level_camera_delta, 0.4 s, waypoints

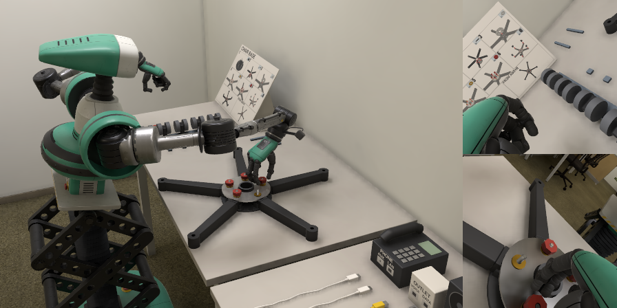R 79 888 1523, 1 100 1, -83 1 -56, 35, tips 15 22 124, 24 72 125, 6 72 125, -10 40 66, -21 39 60. L -333 772 2056, 1 100 1, -99 1 -11, 21, tips 17 -22 107, 17 -72 108, 7 -44 75, -9 -40 66, -22 -39 60. Base. Camera 954, -1 46 89, 100 3 0

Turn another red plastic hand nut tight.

R500501501498508499476t502518497i499489498m500490498r500500497l500500498 L500500500t499499500i500501500m499500500r500501500l500500499 B500500500
